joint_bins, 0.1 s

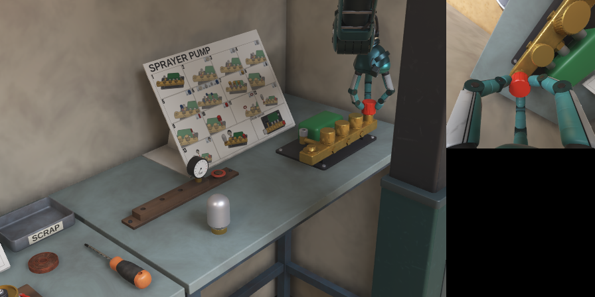R joints 52 37 56 -37 -110 -70, 318 -401 99, 0 0 -100, 98 18 0, 32, tips 0 -27 151, 21 12 152, -20 11 151. Torso joints 811. Base. Camera -556 896 707, 68 -59 -44, -67 -74 -3

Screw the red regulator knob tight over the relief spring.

128 128 128 128 128 128 31 128 126 129 131 130 130 125 130 130 128 128 128 128
